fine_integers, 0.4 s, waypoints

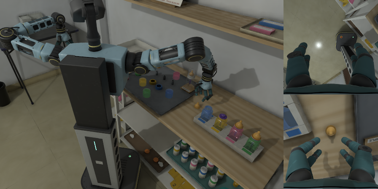R 238 -615 87, 0 0 -100, 82 57 0, 51, tips 19 -33 131, 19 34 131, -19 34 131, -19 -33 131. L 329 341 289, 0 0 -100, 0 -100 0, 112, tips 19 66 131, 19 -66 131, -19 -66 131, -19 66 131. Base. Camera -808 -388 893, 77 13 -62, 17 -99 0
23790,-61456,8699,-14601,-27790,-5,5105,1874,-3337,13060,1857,3388,13090,-1857,3377,13110,-1857,-3338,13102,32909,34093,28926,31412,-6,-35,11170,1856,6607,13105,1857,-6612,13102,-1857,-6611,13102,-1857,6609,13104,0,0,0

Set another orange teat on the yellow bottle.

23034,-60399,7649,-14604,-27789,-2,4144,1874,-2939,13066,1857,2864,13045,-1857,2853,13065,-1857,-2813,13057,32910,34094,28924,31405,-6,-19,11170,1856,6607,13105,1857,-6612,13102,-1857,-6611,13102,-1857,6609,13104,-17,-15,1
